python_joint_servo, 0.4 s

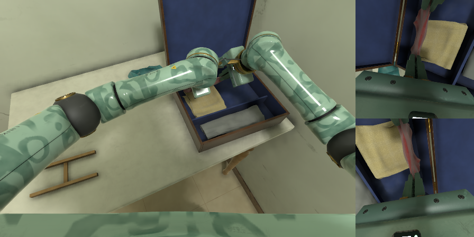R joints 48 28 -41 92 68 -91 -46, 596 -167 115, 46 23 -85, 80 30 52, 3. L joints 64 0 -73 79 55 -103 30, 558 -61 116, 56 -3 -83, -80 -30 -52, 3. Torso joints 344. Base. Head 0 58. Camera 133 0 566, 53 0 -85, 0 -100 0
right.servo_j([0.844, 0.496, -0.717, 1.613, 1.190, -1.597, -0.802])
right.gripper.move(0.003)
left.servo_j([1.119, -0.005, -1.271, 1.383, 0.962, -1.794, 0.518])
left.gripper.move(0.003)
torso.move(0.344)
base.move(0.000, 0.000, 0.000)
head.move(0.001, 1.012)

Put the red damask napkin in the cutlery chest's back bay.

right.servo_j([0.755, 0.553, -0.708, 1.702, 1.144, -1.532, -0.803])
right.gripper.move(0.004)
left.servo_j([1.073, -0.018, -1.315, 1.419, 0.902, -1.821, 0.584])
left.gripper.move(0.004)
